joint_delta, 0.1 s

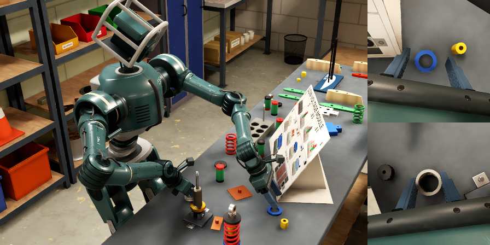R joints 90 50 -124 131 -126 30 21, 331 -70 24, 15 57 -81, 96 -27 -1, 42. L joints 77 4 -88 62 -133 76 77, 634 15 58, 51 12 -85, 24 -97 0, 67. Torso joints 440. Base. Camera 1084 -1223 1067, -49 73 -48, 84 54 -3

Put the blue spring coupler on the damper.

R568513497531562514494496 L501500496500502498502500 T501 B500500500
